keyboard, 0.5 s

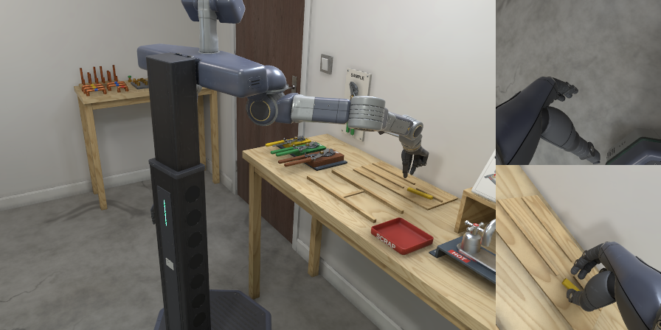R 583 672 1429, 0 100 0, 63 0 77, 24, tips 15 27 125, 24 66 126, 6 66 125, -10 40 66, -22 39 59. L -388 1115 1787, 26 88 -40, 49 -48 -73, 96, tips 15 12 123, 21 -106 124, 4 -106 125, -13 -107 122, -28 -104 102. Base. Camera 1612, 0 41 91, 100 0 0

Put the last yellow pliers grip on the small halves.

R> d27 f31 s16 e2
